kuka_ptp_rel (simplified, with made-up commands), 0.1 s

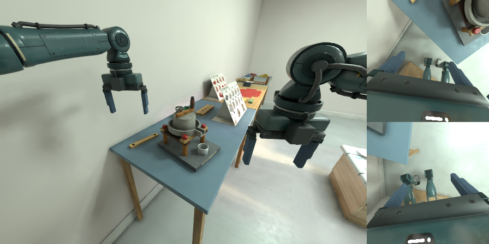R joints 123 49 -97 114 -63 98 -114, 373 -185 253, 0 0 -100, 0 -100 0, 110. L joints 130 30 -120 66 124 -97 30, 534 234 304, 0 0 -100, 0 -100 0, 110. Torso joints 278. Base. Camera 120 8 475, 89 7 -45, 8 -100 0

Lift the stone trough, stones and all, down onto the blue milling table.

SET_base({forward 2.1, left -7.8, turn_left 0.78})
